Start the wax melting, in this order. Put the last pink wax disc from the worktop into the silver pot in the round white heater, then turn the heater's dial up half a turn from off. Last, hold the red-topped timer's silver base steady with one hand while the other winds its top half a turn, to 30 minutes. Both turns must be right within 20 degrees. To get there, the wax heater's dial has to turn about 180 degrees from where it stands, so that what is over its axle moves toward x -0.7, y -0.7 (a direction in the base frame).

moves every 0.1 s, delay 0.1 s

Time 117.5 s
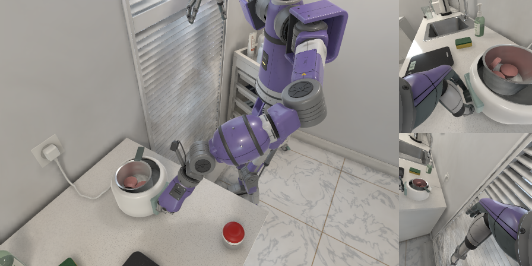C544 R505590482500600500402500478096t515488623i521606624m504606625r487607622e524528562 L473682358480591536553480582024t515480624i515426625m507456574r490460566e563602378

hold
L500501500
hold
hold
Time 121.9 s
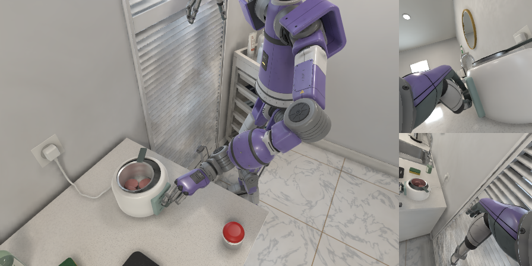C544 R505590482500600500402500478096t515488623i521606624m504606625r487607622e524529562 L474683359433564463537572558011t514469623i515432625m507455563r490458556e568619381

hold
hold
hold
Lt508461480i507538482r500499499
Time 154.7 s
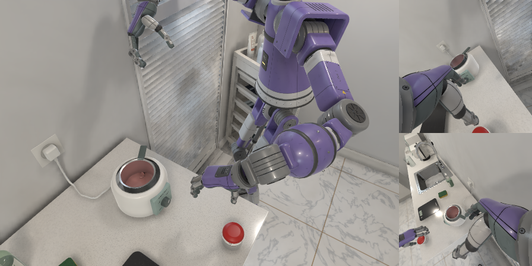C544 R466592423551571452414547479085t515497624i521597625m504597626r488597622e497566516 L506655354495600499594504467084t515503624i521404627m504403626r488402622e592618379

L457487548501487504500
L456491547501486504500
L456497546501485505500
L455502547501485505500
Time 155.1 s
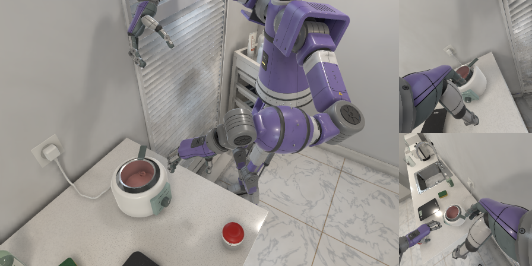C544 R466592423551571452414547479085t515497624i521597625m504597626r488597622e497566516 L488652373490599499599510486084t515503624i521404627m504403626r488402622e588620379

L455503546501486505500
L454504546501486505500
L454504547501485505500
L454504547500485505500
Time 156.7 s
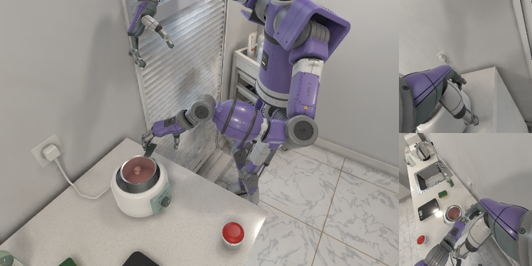C544 R466592423551571452414547479085t515497624i521597625m504597626r488597622e497566516 L468667403479598500598521495084t515503624i521404627m504403626r488402622e575636388

L527500480501524499500
L525500477501524499500
L522499475501523500500
L517499477500520500500
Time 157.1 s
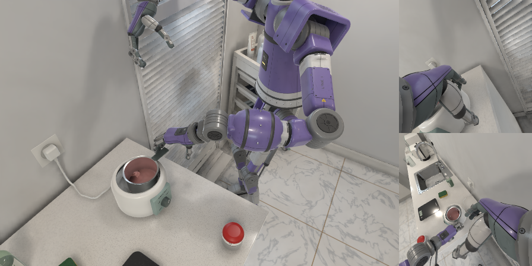C544 R466592423551571452414547479085t515497624i521597625m504597626r488597622e497566516 L479667394481598507591520464084t515503624i521404627m504403626r488402622e583626381

L512497483500516500500
L503488495500510500500
L496477504
L496463505
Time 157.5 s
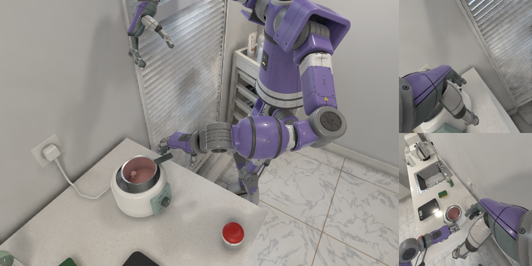C544 R466592423551571452414547479085t515497624i521597625m504597626r488597622e497566516 L481662391482598510584521450084t515503624i521404627m504403626r488402622e581624381

L498457502
L500459500
L500471500
L500485500
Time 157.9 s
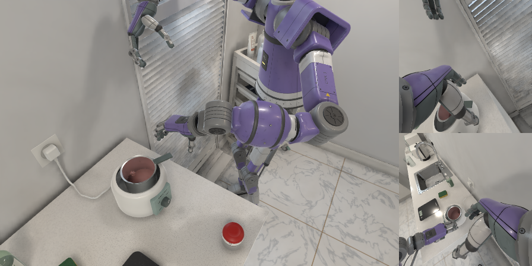C544 R466592423551571452414547479085t515497624i521597625m504597626r488597622e497566516 L481647392482598510584520450084t515503624i521404627m504403626r488402622e580619379

hold
hold
L500500500
hold
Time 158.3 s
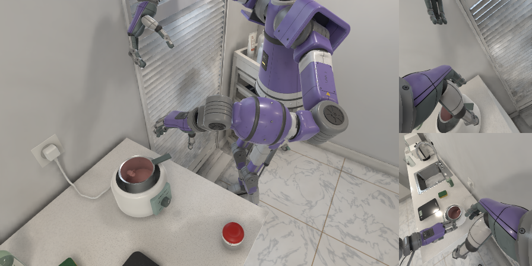C544 R466592423551571452414547479085t515497624i521597625m504597626r488597622e497566516 L481646392482598510584520450084t515503624i521404627m504403626r488402622e579619379

hold
hold
hold
hold
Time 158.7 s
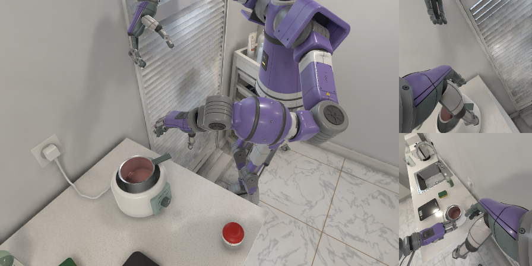C544 R466592423551571452414547479085t515497624i521597625m504597626r488597622e497566516 L481646392482598510584520450084t515503624i521404627m504403626r488402622e579619379

hold
hold
hold
hold
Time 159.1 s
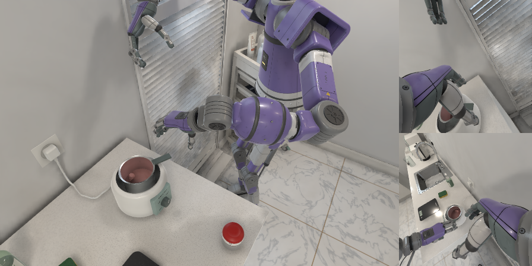C544 R466592423551571452414547479085t515497624i521597625m504597626r488597622e497566516 L481646392482598510584520450084t515503624i521404627m504403626r488402622e579619379

hold
hold
hold
hold
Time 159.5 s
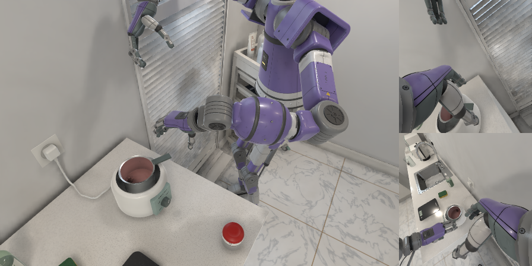C544 R466592423551571452414547479085t515497624i521597625m504597626r488597622e497566516 L481646392482598510584520450084t515503624i521404627m504403626r488402622e579619379

hold
hold
hold
hold
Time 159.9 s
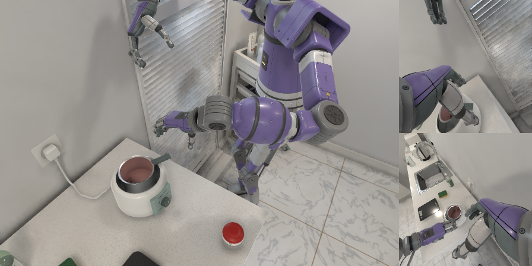C544 R466592423551571452414547479085t515497624i521597625m504597626r488597622e497566516 L481646392482598510584520450084t515503624i521404627m504403626r488402622e579619379

hold
hold
hold
hold
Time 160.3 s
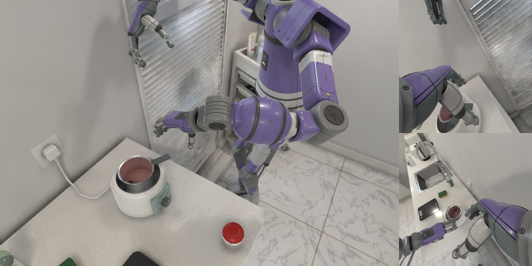C544 R466592423551571452414547479085t515497624i521597625m504597626r488597622e497566516 L481646392482598510584520450084t515503624i521404627m504403626r488402622e579619379

hold
hold
hold
hold
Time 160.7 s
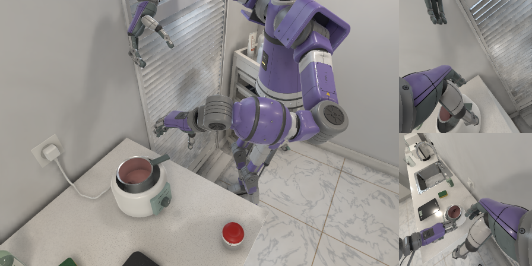C544 R466592423551571452414547479085t515497624i521597625m504597626r488597622e497566516 L481646392482598510584520450084t515503624i521404627m504403626r488402622e579619379

hold
hold
hold
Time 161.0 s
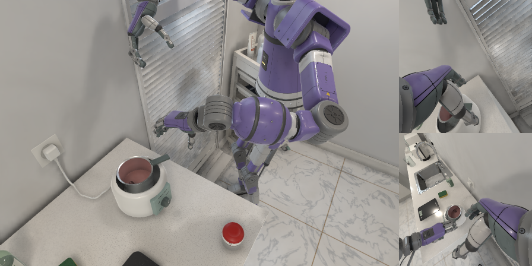C544 R466592423551571452414547479085t515497624i521597625m504597626r488597622e497566516 L481646392482598510584520450084t515503624i521404627m504403626r488402622e579619379

hold
hold
hold
hold
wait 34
done
